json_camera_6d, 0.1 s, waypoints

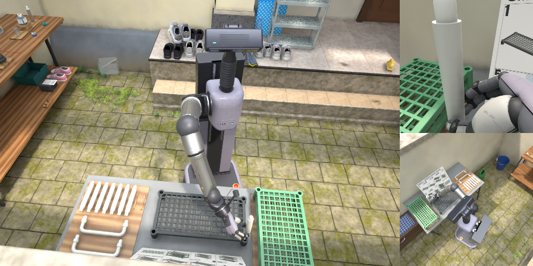R 187 395 1089, 77 45 45, -5 74 -67, 16, tips 13 24 105, 20 53 106, 5 53 105, -8 37 47. Base. Camera 1196, 2 -67 -74
{"arm": {"position": [0.187, 0.395, 1.089], "rotation": [0.634, -0.498, -0.592, -0.046, 0.739, -0.672], "gripper": 0.016, "thumb": [0.013, 0.024, 0.105], "index": [0.020, 0.053, 0.106], "middle": [0.005, 0.053, 0.105], "ring": [-0.008, 0.037, 0.047]}, "base": [0.000, 0.000, 0.000]}

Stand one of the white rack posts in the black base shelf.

{"arm": {"position": [0.187, 0.418, 1.113], "rotation": [0.633, -0.501, -0.591, -0.044, 0.739, -0.673], "gripper": 0.001, "thumb": [0.014, 0.034, 0.103], "index": [0.019, 0.047, 0.104], "middle": [0.005, 0.048, 0.103], "ring": [-0.008, 0.037, 0.047]}, "base": [0.000, 0.001, 0.001]}
